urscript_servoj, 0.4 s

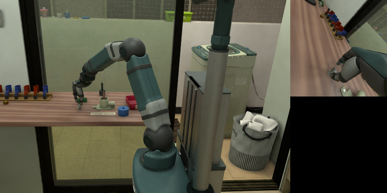R joints 55 23 98 22 0, 416 -490 50, 0 0 -100, 57 -82 0, 18, tips 15 24 124, 15 71 125, 7 43 73. Torso joints 475. Base. Camera 218 878 622, -11 -92 -37, -99 10 4
servoj([0.9673, 0.4014, 1.7025, 0.3892, -0.0026])
rq_move(206)
set_thumb([0.015, 0.024, 0.124])
set_index([0.015, 0.071, 0.125])
set_middle([0.007, 0.043, 0.073])
set_torso([0.475])
set_base([0.000, 0.000, 0.0000])

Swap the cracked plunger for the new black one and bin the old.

servoj([1.0013, 0.3153, 1.6365, 0.5405, -0.0040])
set_middle([0.006, 0.043, 0.074])
set_base([0.000, 0.000, 0.0002])
